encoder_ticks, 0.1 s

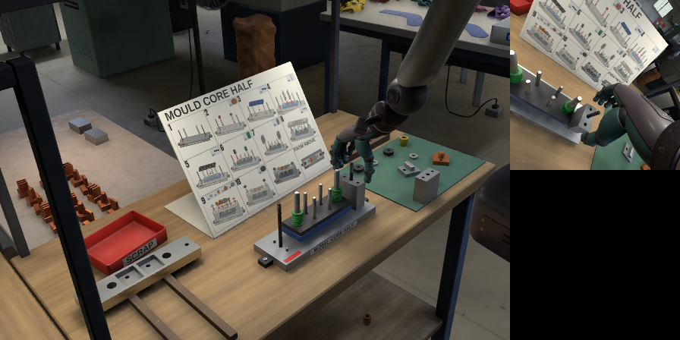R joints 16 57 13 106 -8 -17 -15, 565 5 106, 0 -1 -100, 98 20 0, 69, tips 15 5 124, 21 89 125, 4 89 126, -12 89 121, -28 91 109. Torso joints 880. Base. Camera -212 664 702, 76 -41 -50, -50 -87 -6
2225,2695,2197,3259,1960,1850,1873,69,15,5,124,21,89,125,4,89,126,-12,89,121,-28,91,109,880,0,0,2048

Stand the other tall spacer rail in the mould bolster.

2159,2562,2117,3322,2095,1892,1924,69,15,5,124,21,89,126,4,89,126,-12,89,121,-28,91,109,880,0,0,2048
